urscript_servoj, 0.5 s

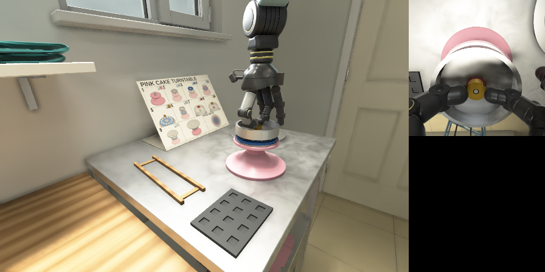R joints -18 38 -22 117 28 30 61, 636 -1 137, 0 0 -100, 8 -100 0, 21, tips 0 -24 159, 30 94 176, 0 20 160, -30 95 177. Torso joints 634. Base. Camera 311 463 315, 73 -58 -35, -63 -77 -4
servoj([-0.3143, 0.6606, -0.3894, 2.0450, 0.4923, 0.5236, 1.0589])
rq_move(220)
set_thumb([0.000, -0.024, 0.159])
set_index([0.030, 0.094, 0.176])
set_middle([0.000, 0.020, 0.160])
set_ring([-0.030, 0.095, 0.177])
set_torso([0.634])
set_base([0.000, 0.000, 0.0000])

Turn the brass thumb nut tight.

servoj([-0.3808, 0.6784, -0.4657, 2.0457, 0.5784, 0.5428, 1.2543])
rq_move(245)
set_thumb([0.000, -0.012, 0.152])
set_middle([0.000, 0.000, 0.150])
set_ring([-0.030, 0.095, 0.176])
set_base([0.000, 0.000, -0.0001])
